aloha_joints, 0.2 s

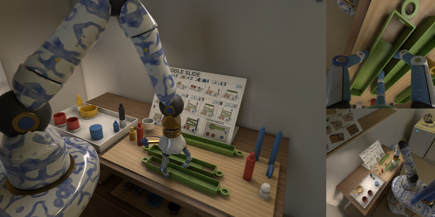R joints 24 38 -14 124 36 19 -70, 374 -220 32, 7 0 -100, 100 0 7, 61, tips 0 -39 147, 33 20 146, -33 20 146. Torso joints 571. Base. Camera -151 -484 554, 78 45 -44, 50 -87 0
[0.427, 0.664, -0.242, 2.171, 0.631, 0.326, -1.217, 0.43, 0.000, -0.039, 0.147, 0.033, 0.020, 0.146, -0.033, 0.020, 0.146, 0.571, 0.000, 0.000, 0.000]

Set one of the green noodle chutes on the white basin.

[0.428, 0.664, -0.242, 2.171, 0.631, 0.326, -1.218, 0.30, 0.000, -0.029, 0.145, 0.025, 0.013, 0.144, -0.025, 0.013, 0.144, 0.571, 0.000, 0.000, 0.000]
